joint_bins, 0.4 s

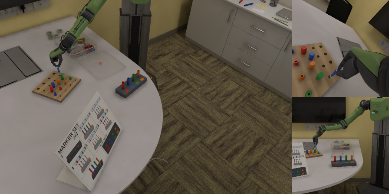R joints 22 39 64 -81 76, 481 -586 111, 0 0 -100, 0 -100 0, 0, tips 15 37 124, 16 58 126, 7 44 68, -10 40 59. Torso joints 764. Base. Camera 1941 -255 1247, -70 15 -70, 12 99 8

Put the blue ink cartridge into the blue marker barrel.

117 119 196 93 104 1 128 128 128 128 128 127 128 128 126 128 129 127 128 128 128 128
